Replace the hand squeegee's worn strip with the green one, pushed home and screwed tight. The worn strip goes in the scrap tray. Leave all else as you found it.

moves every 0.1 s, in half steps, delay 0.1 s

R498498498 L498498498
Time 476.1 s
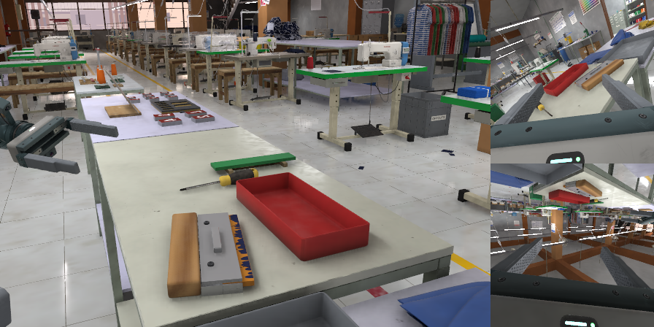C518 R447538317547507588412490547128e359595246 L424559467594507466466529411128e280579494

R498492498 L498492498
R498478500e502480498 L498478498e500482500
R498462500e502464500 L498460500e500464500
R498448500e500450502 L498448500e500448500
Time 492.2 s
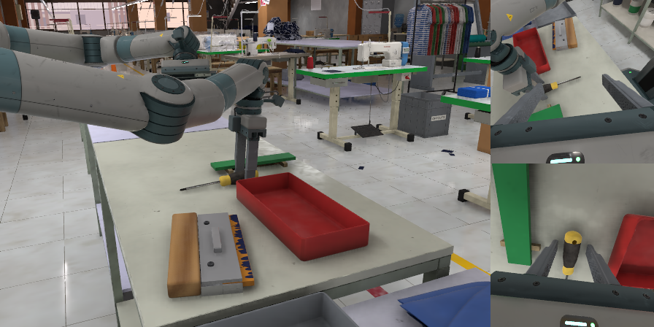C518 R499594508492600497535500406062e463532435 L465554523509564424401500489128e379517605

R498496498500500500460
R498498498500500500467
hold
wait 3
R491474480496520506500
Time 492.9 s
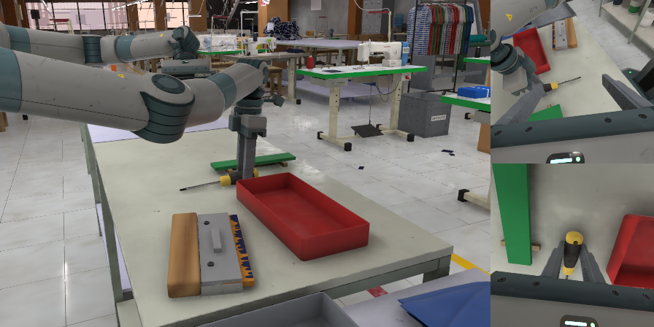C518 R499594508492600497535500406033e463532436 L465554523509564424401500489128e379517605

R476432451489554516500e515470474
R464394421481586527500e534434451
R457378403473606533500e544404439
R453388399465612535500e540390431
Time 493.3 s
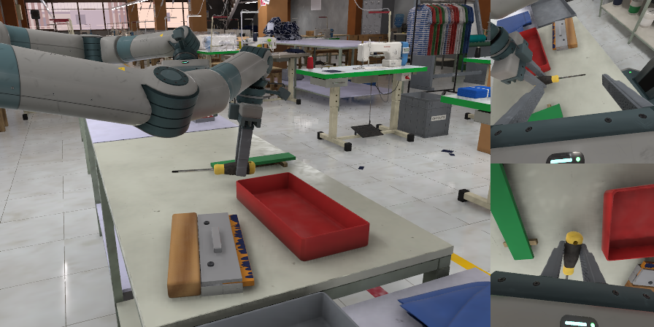C518 R497587503485599495513497401033e466528431 L465554523509564424401500489128e379517605

R453416399459614537500e534394435
R453442401453614537500e526410439
R455460403449612538500e518426437
R459466407445610536500e512458438 L507500474
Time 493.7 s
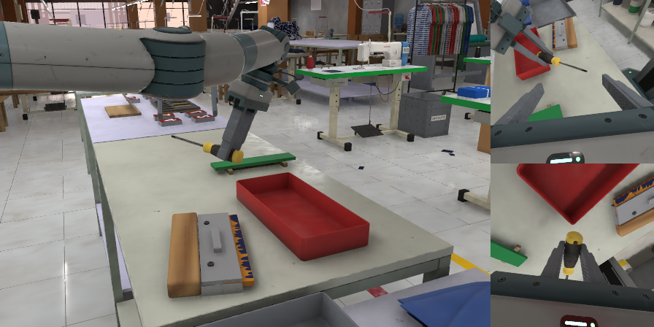C518 R490572487462592491455474415033e472512419 L465554523509564424401500489128e379517605

R461468409441608536500e510482440 L524504429496500502500
R461466413435604538500 L536510387
R463462417433600538500 L544514361494500502500
R466458421429596540500 L541518353
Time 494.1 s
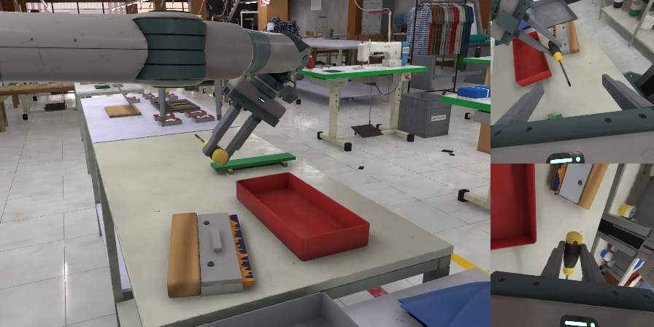C518 R482567471437578495426438475033e474506407 L469555512508563423401499489128e384518601

R470452425427592542500 L535518351496500500500e584516431
R474446429423590544500 L529518351
R478444433421586546500 L523520351498500502500
R482440437420582551500 L519524351
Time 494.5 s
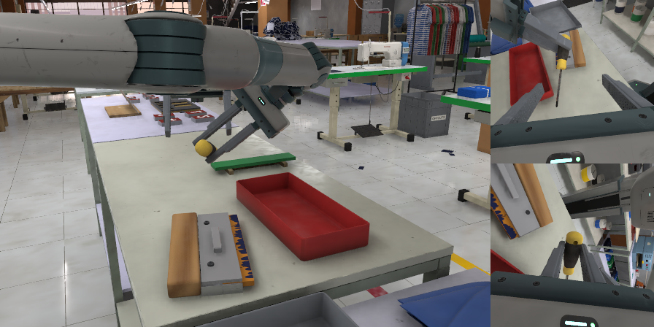C518 R478559459420560504446426540033e475507395 L475558488507562422401498489128e398520591

R488436438418578555500e492490436 L515528351500500500500
R494434438418574559500 L509536354502498498500
R500432440416570563500 L504548360504498498500
R504440440416566567500 L498566368504498496500
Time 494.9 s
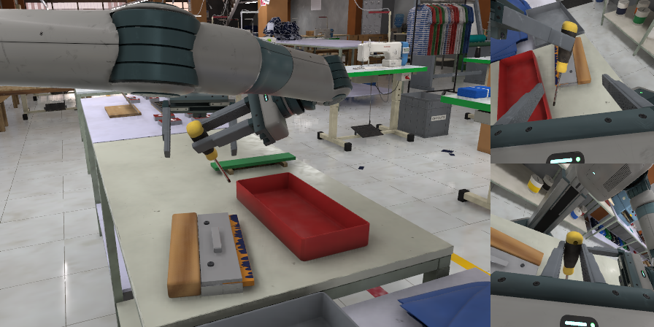C518 R477549449410539519495447585033e474505383 L478564464507562422401497489128e410522577

R510452440418560573500 L496584380506498496500e549528414
R512468450432548562500 L495578406
R509482468457528541500 L496550442
L495522476
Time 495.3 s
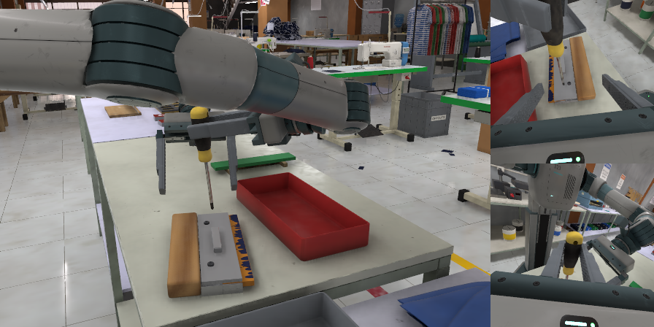C518 R479542439409517537537493593033e471505371 L478576445508564424401499489128e418526564

L496504496
hold
R496498502
R496502500 L498502500
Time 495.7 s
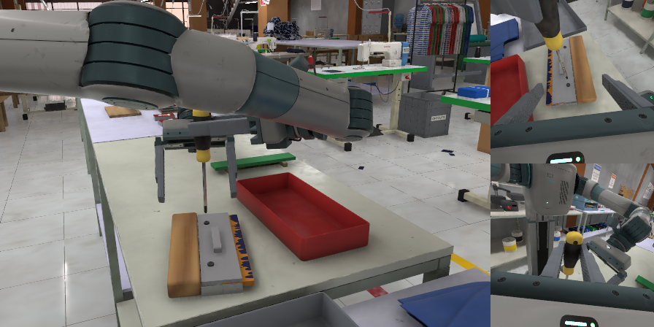C518 R479542439409514539539500592033e471506369 L478578443509564424401500488128e419527562

R494516502502504498500 L500524500
R494530504504506498500 L502546502500498498500
R494534504 L500556504
R494528504 L500548504
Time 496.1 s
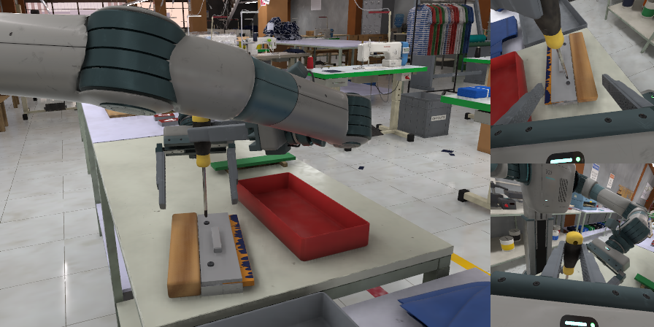C518 R479545439410514541541498591033e470507368 L478583443509564424401500488128e419529561

R496520504 L498530502
R496516502
R496518502
hold
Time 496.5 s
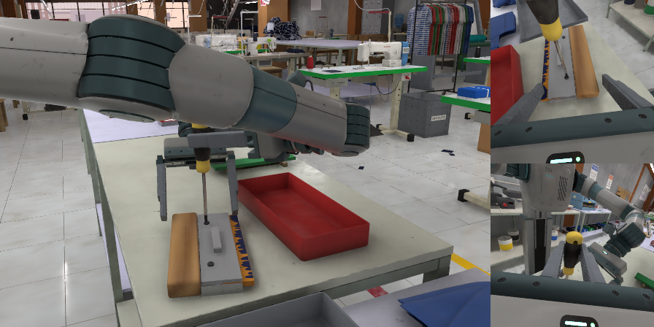C518 R478547439410513541541498591033e470509369 L478588443510564424401500487128e418534561

hold
L500500502
hold
R498514502
R498506502
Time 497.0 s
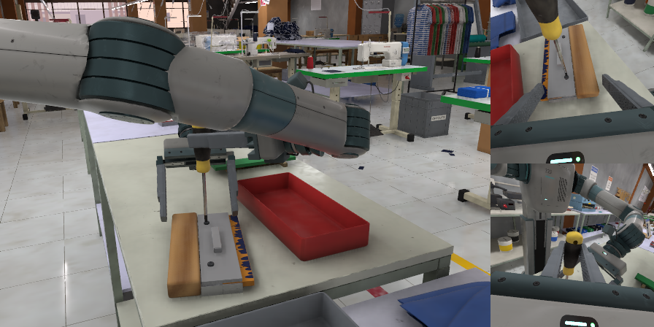C518 R479547439410512541541498591033e471510369 L478588443510564424401500487128e418534560

R496500502
R496496504
R496494506
hold
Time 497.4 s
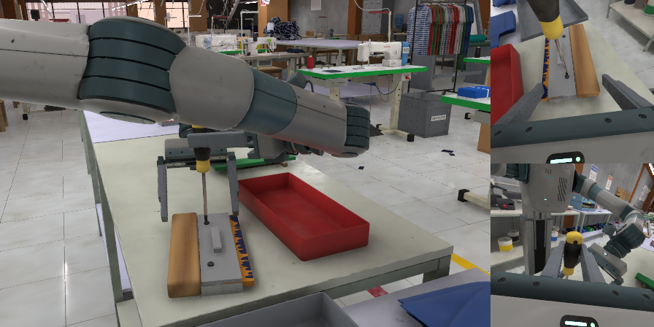C518 R478547439410513541542498591033e470509369 L478588443510564424401500487128e418534561

hold
hold
hold
L498498500
hold
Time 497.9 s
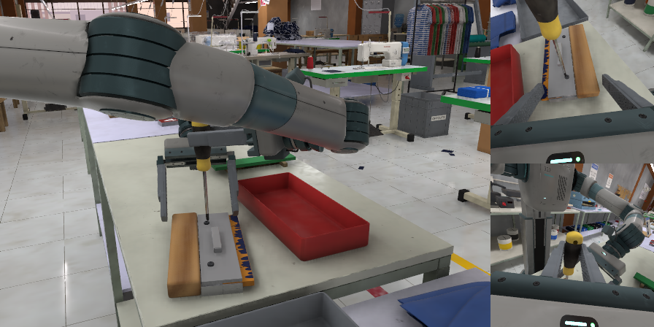C518 R479546440410514542542498591033e470508368 L478588443510564424401500487128e418534561

hold
R496498502
R494498504
hold
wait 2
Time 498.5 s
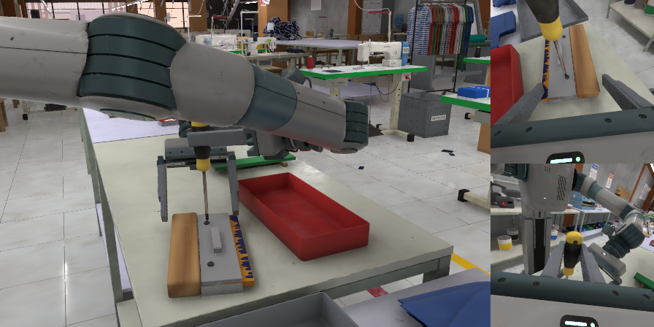C518 R478546440410514542542498591033e470508368 L478588443510564424401500487128e418534561

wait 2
R494498500
R494500500
R494504500
R496508500e504500516
R496512500e504504516
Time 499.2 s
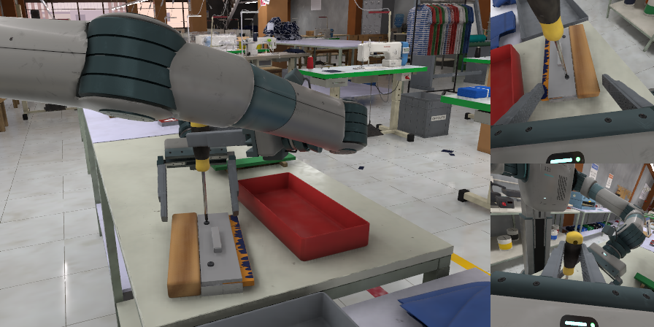C518 R478547440410514542542498591033e470509368 L478588443510564424401500487128e418534561

R498508502e504508516
hold
hold
hold
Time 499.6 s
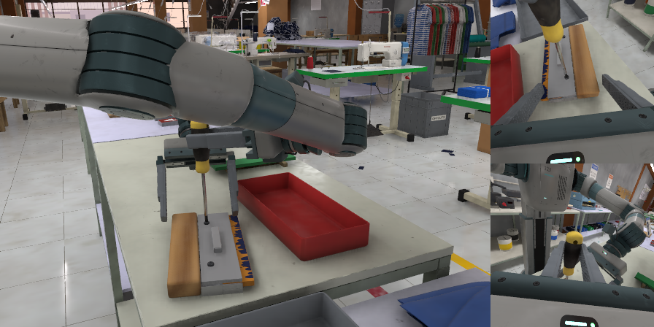C518 R478547440410514541542498591033e471508369 L478588443510564424401500487128e418534561

hold
R498508500500500496500 L498498500500500500478
R498508500498500492500
R500510500493500482500
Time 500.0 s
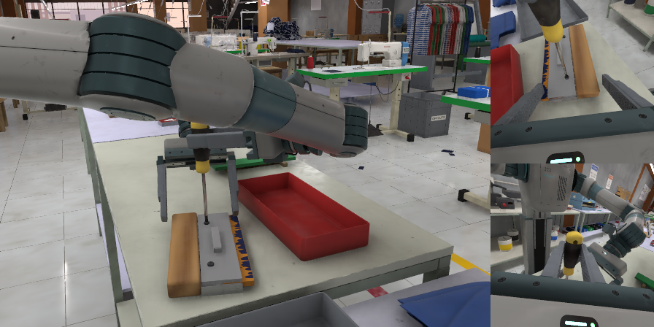C518 R478547440410514541541498591033e471509369 L478588443510564424401500487117e418534560

R502512500487500468500
R504514500483500459500
R506514500480502451500
R506514500480502449500 L498498502500500500505
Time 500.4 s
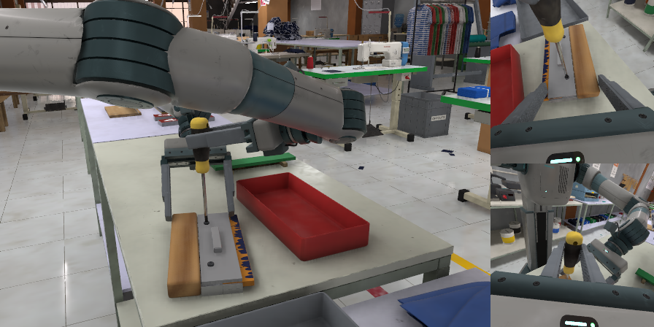C518 R478548440412525540541499591033e470504367 L478588443510564424401500487111e418534560

R506514498480502447500
R506514498480500449500
R508514500478500449500
R508512500478500449500
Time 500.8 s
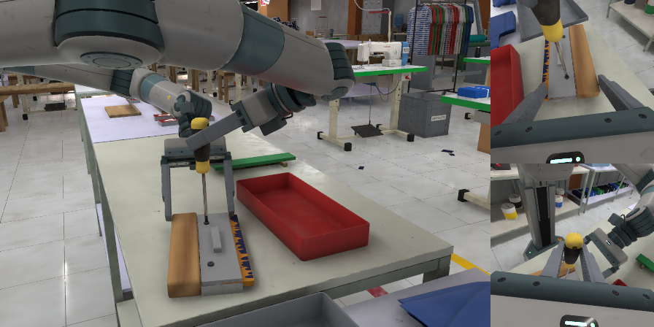C518 R478549439422551535540499591033e468493362 L478588443510564424401500487111e418534560

R508512500480500451500
R506510498487502462500
R504506500
Re496482498
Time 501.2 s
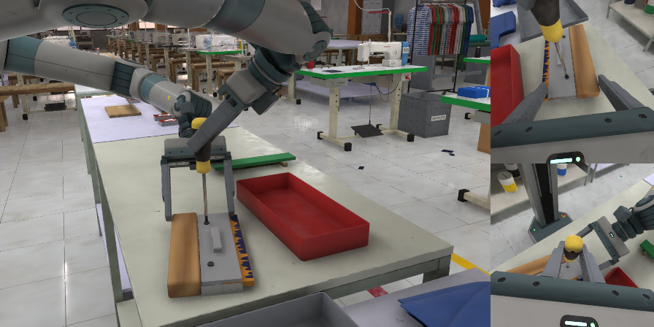C518 R479550439435571528540500592032e465483359 L478588443510564424401500487111e418534560

hold
hold
hold
hold
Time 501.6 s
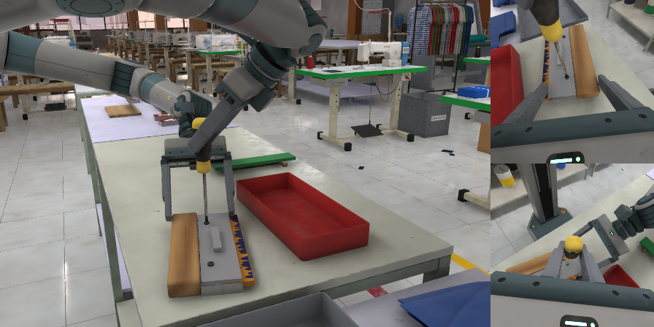C518 R480550439439574528540499592031e465481359 L478588443510564424401500487111e418534560

R502506500494498484500
R502508500485498474500
R504510500481498463500
R504508498479500457500
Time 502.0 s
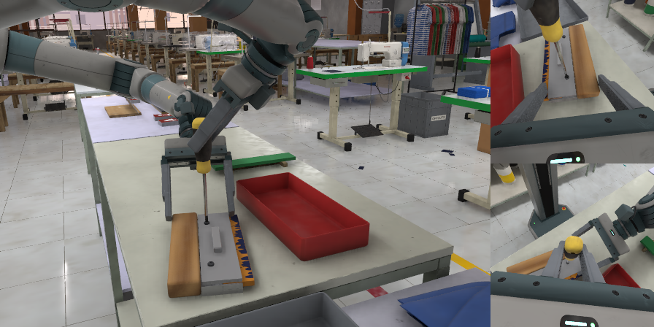C518 R480550439440576527540499592032e464479359 L478588443510564424401500487111e418534560

R504508498481500455500
R506508496481500455500
R506506496481500455500
R506506498481500455500
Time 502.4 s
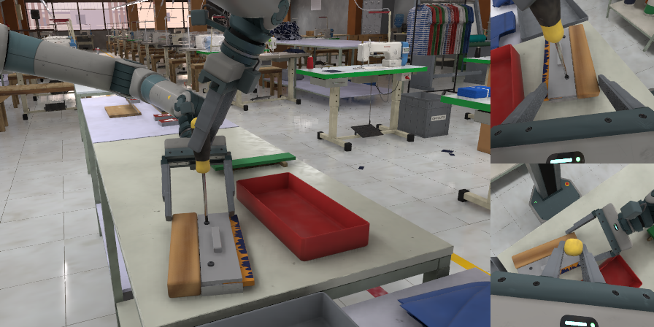C518 R480551439461591517539500592032e462470358 L478588443510564424401500487111e418534560

R504506498479500453500
R504506498479500453500e491458516
R504506498479500453500e495470518
R504504498481500457500
